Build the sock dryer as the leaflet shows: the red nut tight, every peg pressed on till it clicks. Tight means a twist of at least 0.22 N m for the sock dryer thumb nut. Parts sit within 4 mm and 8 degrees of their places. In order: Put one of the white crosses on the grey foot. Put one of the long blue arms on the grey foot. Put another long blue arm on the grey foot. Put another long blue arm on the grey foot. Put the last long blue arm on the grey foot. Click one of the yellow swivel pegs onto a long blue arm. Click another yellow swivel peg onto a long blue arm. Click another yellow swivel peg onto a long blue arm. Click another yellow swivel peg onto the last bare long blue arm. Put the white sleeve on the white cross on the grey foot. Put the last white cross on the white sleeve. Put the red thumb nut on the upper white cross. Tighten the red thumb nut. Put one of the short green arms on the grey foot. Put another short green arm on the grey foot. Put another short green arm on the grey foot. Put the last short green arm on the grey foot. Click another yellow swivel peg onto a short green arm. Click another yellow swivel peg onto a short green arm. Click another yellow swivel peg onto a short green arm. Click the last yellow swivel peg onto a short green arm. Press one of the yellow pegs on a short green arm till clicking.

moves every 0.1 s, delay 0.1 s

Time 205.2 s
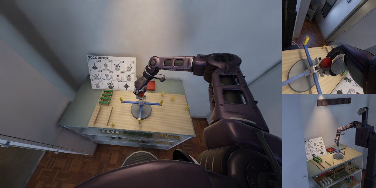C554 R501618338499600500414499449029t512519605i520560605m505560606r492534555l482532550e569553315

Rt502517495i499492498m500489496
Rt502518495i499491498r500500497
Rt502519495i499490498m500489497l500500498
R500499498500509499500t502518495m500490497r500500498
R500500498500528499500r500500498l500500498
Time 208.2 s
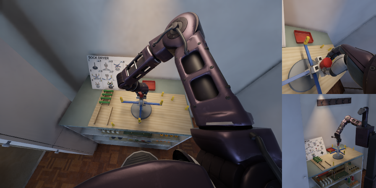C554 R502619339500600500579500561027t511519604i520559605m504558605r491536547l482535543e531527317

R499500499499448500500t501494500i500507500m500507500r500500501l500500501e538500502
R499500499499447500500t501493500i500507500m501508500r500500503l500499503e554512503
R499500498500448500500t501495500i500503500r500499503l500499502e567525502
R499500498500448501500t501498500m501502500r500498505l501498504e574534497
R500499499501448501500r500499503l500500503e572536489
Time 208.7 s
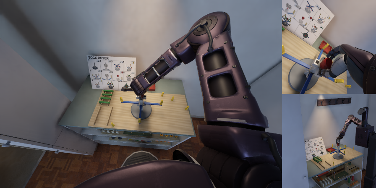C554 R501619338500600499502501600042t512512604i520567605m505567605r491535550l481534545e557534317

R500499499501448501500t500501500r500500503e564533483
R500500499501448500500r500500503l500500501e550526482
R500500499500448500500r500500502l500500501e532508486
R499500499500451501500r500500502
R498498500500463502500r500500501
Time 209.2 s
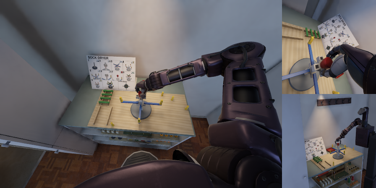C554 R501619338501600499418501558041t513513604i520566605m506566605r492534555l481534549e576541311

R498498501500477501500l501500501
R499499501500484500500e482476503
R499499500500485500500e489488502
R499499500500485500500l500499501
R499499499500484500500
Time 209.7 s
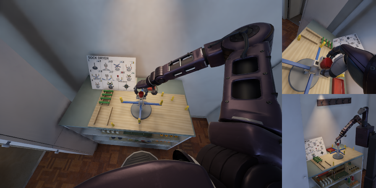C554 R501619339500600500404500528041t513513604i520566605m506566605r492534555l482534550e571534312

R500500499500477500500e521544497
R500500499500467500500
R500500499500459500500t500505500i500495500m500495500
R499499498500452501500
R498500498500455501500t500505500i500495500m500495500
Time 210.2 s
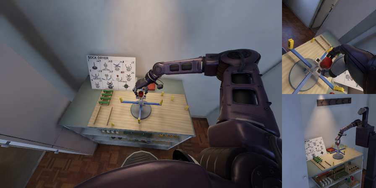C554 R501618339500600500404500471034t513516604i520563605m506563605r492534555l482533550e573552313

R498500498500472501500t500504500i500496500m500495500
Rt500504500i500496500m500495500
Rt500502500i500499500m500499500
R500499498501500499500t500509498i499497499m500497498r500500499l501500499
R499500499t501517495i499494498m500494497r500500497l501500498
